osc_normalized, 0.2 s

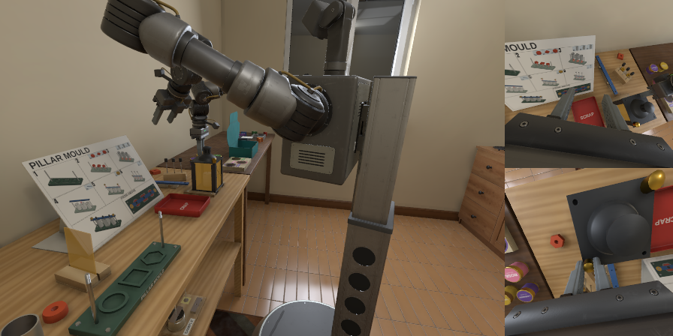R 651 -94 966, 0 0 -100, -35 94 0, 18. L 576 187 1151, 67 -9 -74, -13 -99 0, 50. Base. Camera -134 827 1267, 46 -84 -30, -87 -49 2

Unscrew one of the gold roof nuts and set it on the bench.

[0.000, 0.000, 0.000, 0.002, 0.000, 0.664, 1.00, 0.000, 0.000, 0.000, 0.000, 0.000, 0.000, 0.09, 0.000, 0.000, 0.000]
